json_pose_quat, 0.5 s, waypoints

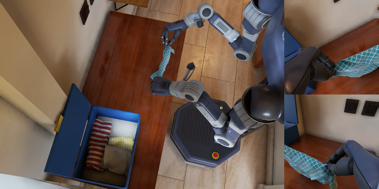R 419 -155 169, 16 57 -81, 97 5 22, 0, tips 14 42 125, 21 51 126, 5 53 126, -12 47 122, -27 49 109. L 418 72 168, 15 -26 -95, -99 3 -16, 0, tips 13 -41 125, 21 -51 126, 4 -49 126, -12 -47 122, -28 -49 109. Base. Camera 401 558 1233, 7 -37 -93, -97 -23 2
{"right": {"position": [0.419, -0.155, 0.169], "rotation": [0.136, -0.630, -0.712, -0.278], "gripper": 0.000, "thumb": [0.014, 0.042, 0.125], "index": [0.021, 0.051, 0.126], "middle": [0.005, 0.053, 0.126], "ring": [-0.012, 0.047, 0.122], "little": [-0.027, 0.049, 0.109]}, "left": {"position": [0.418, 0.072, 0.168], "rotation": [0.037, 0.681, -0.716, 0.148], "gripper": 0.000, "thumb": [0.013, -0.041, 0.125], "index": [0.021, -0.051, 0.126], "middle": [0.004, -0.049, 0.126], "ring": [-0.012, -0.047, 0.122], "little": [-0.028, -0.049, 0.109]}, "base": [0.000, 0.000, 0.000]}

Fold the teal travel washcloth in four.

{"right": {"position": [0.379, -0.155, 0.132], "rotation": [0.143, -0.608, -0.748, -0.224], "thumb": [0.019, 0.074, 0.108], "index": [0.019, 0.032, 0.118], "middle": [0.005, 0.041, 0.120]}, "left": {"position": [0.377, 0.072, 0.130], "rotation": [0.060, 0.644, -0.752, 0.129], "thumb": [0.019, -0.075, 0.108], "index": [0.019, -0.032, 0.117], "middle": [0.005, -0.038, 0.121], "ring": [-0.012, -0.048, 0.122], "little": [-0.028, -0.050, 0.109]}}
